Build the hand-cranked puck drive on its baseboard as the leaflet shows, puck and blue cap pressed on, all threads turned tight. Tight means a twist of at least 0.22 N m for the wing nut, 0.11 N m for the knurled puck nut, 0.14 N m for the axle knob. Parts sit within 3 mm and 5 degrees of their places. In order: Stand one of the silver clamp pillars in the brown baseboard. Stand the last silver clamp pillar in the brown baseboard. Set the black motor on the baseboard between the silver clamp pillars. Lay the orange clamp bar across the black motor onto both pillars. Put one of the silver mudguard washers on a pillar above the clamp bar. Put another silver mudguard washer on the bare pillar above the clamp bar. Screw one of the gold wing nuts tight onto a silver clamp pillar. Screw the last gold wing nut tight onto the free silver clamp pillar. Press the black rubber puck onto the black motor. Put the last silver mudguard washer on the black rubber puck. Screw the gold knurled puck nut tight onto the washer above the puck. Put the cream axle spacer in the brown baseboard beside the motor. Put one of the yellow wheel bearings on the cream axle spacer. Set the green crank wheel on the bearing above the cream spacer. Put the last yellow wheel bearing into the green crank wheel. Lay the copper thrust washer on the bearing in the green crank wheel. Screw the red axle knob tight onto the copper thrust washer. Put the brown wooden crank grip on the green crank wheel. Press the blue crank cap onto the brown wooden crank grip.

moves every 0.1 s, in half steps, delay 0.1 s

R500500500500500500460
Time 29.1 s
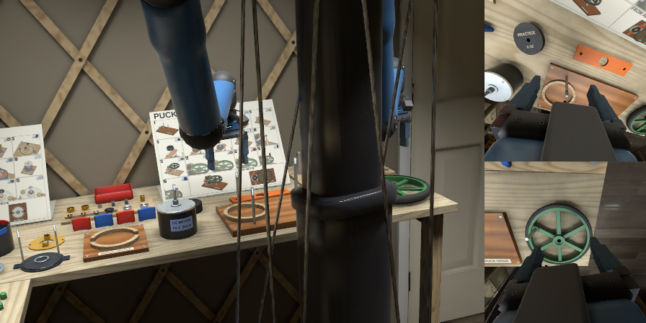C515 R604597629500600500590500545094e576562558 L483597609500600500590500545094e474552531

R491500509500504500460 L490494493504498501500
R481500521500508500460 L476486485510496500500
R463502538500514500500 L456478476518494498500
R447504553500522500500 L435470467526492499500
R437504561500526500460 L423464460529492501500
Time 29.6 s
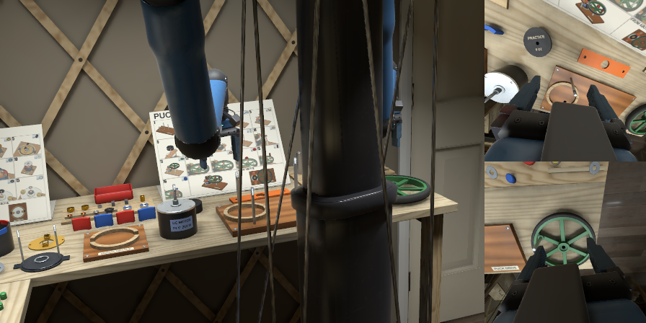C515 R597598637500600499594500534067e575560563 L474593604500599513587493548094e470558520

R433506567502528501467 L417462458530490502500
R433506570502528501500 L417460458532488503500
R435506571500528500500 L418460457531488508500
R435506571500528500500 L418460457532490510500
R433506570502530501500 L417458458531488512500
